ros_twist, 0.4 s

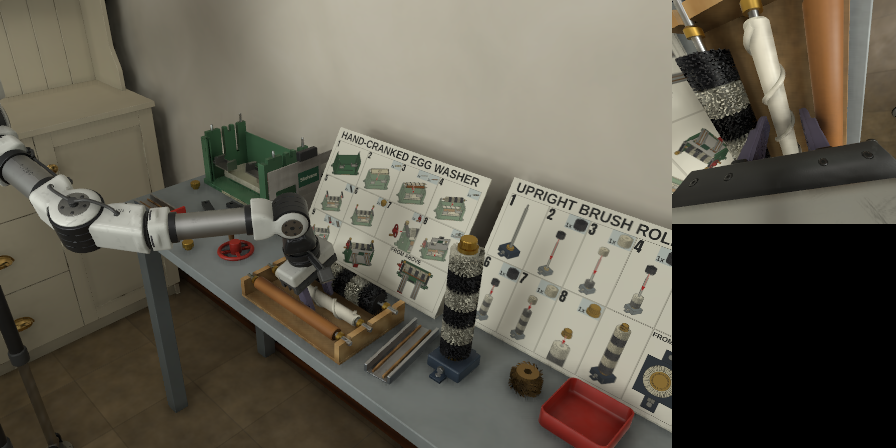R 838 -356 822, 26 13 -96, -86 -42 -29, 43. Base. Camera 572 -1267 1529, 27 83 -49, 95 -32 0

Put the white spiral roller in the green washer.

twist: {linear: {x: 0.002, y: 0.001, z: -0.010}, angular: {x: 0.00, y: 0.00, z: 0.00}}
gripper: {position: 0.013}
cmd_vel: {linear: {x: 0.000, y: 0.000}, angular: {z: 0.000}}
